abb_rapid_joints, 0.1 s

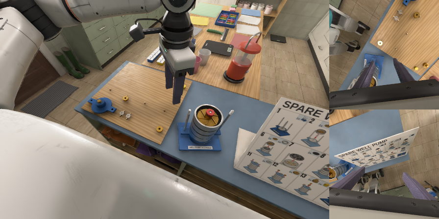R joints 147 70 -115 100 -65 116 -120, 361 -399 1202, 0 0 -100, -48 -88 0, 128. L joints 98 34 -85 107 99 -97 -157, 419 118 1043, 0 -1 -100, 77 64 0, 62. Torso joints 398. Base. Head 23 54. Camera 137 28 1357, 54 23 -81, 39 -92 0
T_ROB_R: MoveAbsJ [147.2,69.6,-114.7,100.1,-65.3,115.6,-119.5], vmax, fine, tool0;
T_ROB_R: g_MoveTo 128.0;
T_ROB_L: MoveAbsJ [97.8,34.1,-84.7,106.9,98.9,-96.9,-156.6], vmax, fine, tool0;
T_ROB_L: g_MoveTo 62.1;
Set_torso [398.1];
Set_base [0.0,0.0,0.0];
Set_head [22.8,54.4];

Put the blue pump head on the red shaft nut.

T_ROB_R: MoveAbsJ [147.2,69.6,-114.7,100.1,-65.4,115.6,-119.5], vmax, fine, tool0;
T_ROB_L: MoveAbsJ [95.6,42.6,-85.6,109.9,96.6,-96.4,-153.3], vmax, fine, tool0;
Set_base [0.0,-0.1,0.0];
Set_head [22.7,54.3];
